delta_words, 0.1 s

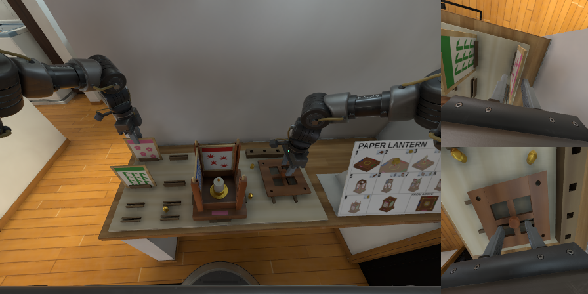R 271 564 392, 0 100 0, -7 0 100, 44. L -356 491 495, 0 100 0, -5 0 100, 30. Base. Head 0 48. Camera 657, 0 74 67, 100 1 0

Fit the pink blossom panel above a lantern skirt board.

R right 0 L down 11 away 1 tipaway 0 B500500500
